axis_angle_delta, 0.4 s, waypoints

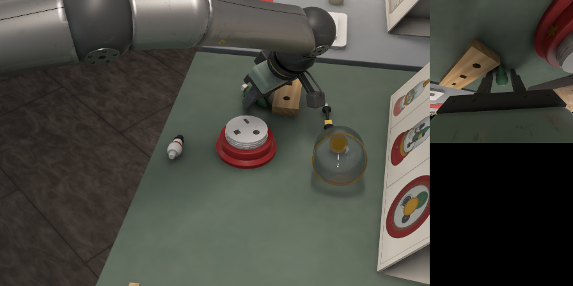R 546 461 17, -40 32 -86, -62 -78 0, 39. Camera 643 -350 633, -17 72 -67, 98 20 -2

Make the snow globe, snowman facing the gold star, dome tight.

position: 0.0 0.0 0.0; rotation: -0.19 -0.96 -0.19 0.6; gripper: 3.3
